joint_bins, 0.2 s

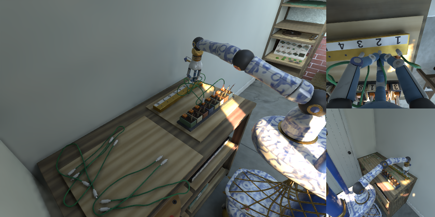R joints -9 68 -48 40 45 80 105, 708 -66 924, 6 -1 -100, -57 -82 -2, 0, tips 0 -13 148, 6 3 149, -5 2 149. Torso joints 521. Base. Camera 100 843 1537, 55 -55 -63, -72 -69 -3

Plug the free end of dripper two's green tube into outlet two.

128 129 129 128 128 126 128 0 128 128 128 128 128 128 128 128 128 128 128 128 128
